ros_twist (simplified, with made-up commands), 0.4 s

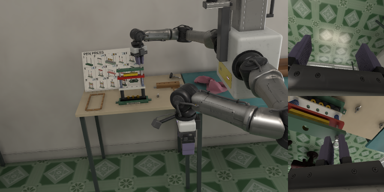R 491 -472 1036, 0 0 -100, -86 -51 1, 14. L 340 420 1049, 0 0 -100, 0 -100 0, 94. Base. Camera 457 1200 1628, 1 -89 -45, -100 2 -8

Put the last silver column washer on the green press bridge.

right_twist: {linear: {x: -0.003, y: 0.002, z: -0.011}, angular: {x: 0.00, y: 0.00, z: 0.00}}
right_gripper: {position: 0.000}
left_twist: {linear: {x: 0.000, y: 0.000, z: 0.000}, angular: {x: 0.00, y: 0.00, z: 0.00}}
left_gripper: {position: 0.094}
cmd_vel: {linear: {x: 0.000, y: 0.000}, angular: {z: 0.000}}
